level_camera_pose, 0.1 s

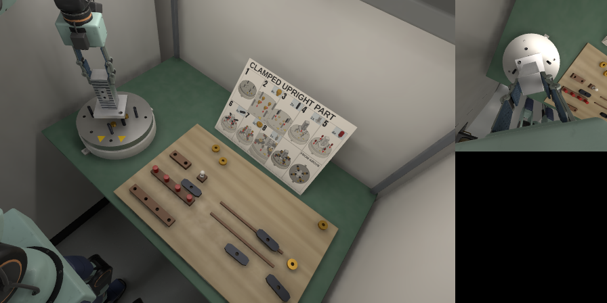R -314 564 609, 0 100 0, 100 0 9, 47. Base. Camera 821, 10 83 55, 99 -12 0
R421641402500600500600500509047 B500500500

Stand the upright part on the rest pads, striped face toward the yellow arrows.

R422642402500600500600500509038
